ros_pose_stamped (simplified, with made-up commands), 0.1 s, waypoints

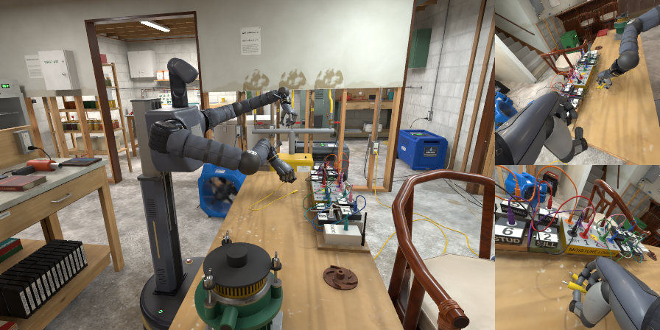R 525 107 41, 11 17 -98, 84 -54 0, 1, tips 18 35 106, 19 57 107, 7 45 63, -10 41 57, -22 41 52. L 500 402 273, -22 -17 -96, -64 76 1, 8, tips 18 -30 106, 18 -64 108, 6 -43 74, -10 -40 66, -22 -39 59. Base. Camera 549 -1171 532, -16 94 -30, 99 16 -3
right_pose: {position: {x: 0.5247, y: 0.1068, z: 0.0407}, orientation: {x: -0.873, y: -0.477, z: -0.088, w: 0.050}}
right_gripper: {position: 0.0009}
right_thumb: {thumb_x: 0.0177, thumb_y: 0.0347, thumb_z: 0.1058}
right_index: {index_x: 0.0188, index_y: 0.0566, index_z: 0.1072}
right_middle: {middle_x: 0.0066, middle_y: 0.0446, middle_z: 0.0632}
right_ring: {ring_x: -0.0097, ring_y: 0.0409, ring_z: 0.0569}
right_little: {little_x: -0.0215, little_y: 0.0408, little_z: 0.0518}
left_pose: {position: {x: 0.4999, y: 0.4016, z: 0.2726}, orientation: {x: 0.340, y: -0.930, z: 0.045, w: 0.132}}
left_gripper: {position: 0.0081}
left_thumb: {thumb_x: 0.0178, thumb_y: -0.0303, thumb_z: 0.1061}
left_index: {index_x: 0.0176, index_y: -0.0636, index_z: 0.1080}
left_middle: {middle_x: 0.0064, middle_y: -0.0433, middle_z: 0.0741}
left_ring: {ring_x: -0.0097, ring_y: -0.0402, ring_z: 0.0662}
left_little: {little_x: -0.0216, little_y: -0.0393, little_z: 0.0591}
base: {forward: 0.0000, left: 0.0000, turn_left: 0.000}

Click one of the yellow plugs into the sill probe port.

right_pose: {position: {x: 0.5444, y: 0.1100, z: 0.0807}, orientation: {x: -0.832, y: -0.554, z: -0.024, w: 0.017}}
right_gripper: {position: 0.0004}
right_thumb: {thumb_x: 0.0179, thumb_y: 0.0401, thumb_z: 0.1028}
right_index: {index_x: 0.0197, index_y: 0.0512, index_z: 0.1044}
right_middle: {middle_x: 0.0067, middle_y: 0.0448, middle_z: 0.0622}
right_ring: {ring_x: -0.0096, ring_y: 0.0408, ring_z: 0.0567}
right_little: {little_x: -0.0213, little_y: 0.0414, little_z: 0.0511}
left_pose: {position: {x: 0.4998, y: 0.4014, z: 0.2728}, orientation: {x: 0.340, y: -0.930, z: 0.045, w: 0.132}}
left_gripper: {position: 0.0089}
left_thumb: {thumb_x: 0.0178, thumb_y: -0.0303, thumb_z: 0.1066}
left_index: {index_x: 0.0173, index_y: -0.0635, index_z: 0.1080}
left_middle: {middle_x: 0.0064, middle_y: -0.0434, middle_z: 0.0737}
left_ring: {ring_x: -0.0098, ring_y: -0.0402, ring_z: 0.0656}
left_little: {little_x: -0.0213, little_y: -0.0394, little_z: 0.0588}
